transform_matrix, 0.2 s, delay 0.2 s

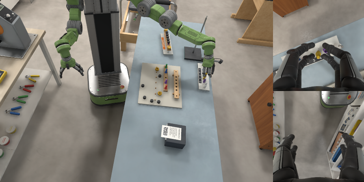R 423 -263 62, 0 0 -100, 0 100 0, 126, tips 18 -74 147, 18 74 147, -18 74 147, -18 -74 147. L 586 692 86, 23 26 -94, 74 -67 0, 19, tips 18 17 146, 18 -18 147, -18 -18 147, -18 18 147. Base. Camera 1382 -35 1143, -56 15 -82, 18 98 5
right matrix: -1.000 0.001 -0.001 0.423 0.001 1.000 0.000 -0.263 0.001 0.000 -1.000 0.062; gripper: 0.126; thumb: 0.018 -0.074 0.147; index: 0.018 0.074 0.147; middle: -0.018 0.074 0.147; ring: -0.018 -0.074 0.147
left matrix: 0.631 0.741 0.231 0.586 0.694 -0.672 0.258 0.692 0.346 -0.003 -0.938 0.086; gripper: 0.019; thumb: 0.018 0.017 0.146; index: 0.018 -0.018 0.147; middle: -0.018 -0.018 0.147; ring: -0.018 0.018 0.147
base: 0.000 0.000 0.000

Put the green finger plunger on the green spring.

right matrix: -1.000 0.001 -0.001 0.423 0.001 1.000 0.001 -0.263 0.001 0.001 -1.000 0.062
left matrix: 0.568 0.797 0.206 0.574 0.748 -0.604 0.276 0.674 0.344 -0.002 -0.939 0.103; thumb: 0.018 0.018 0.146; middle: -0.018 -0.019 0.147; ring: -0.018 0.018 0.146
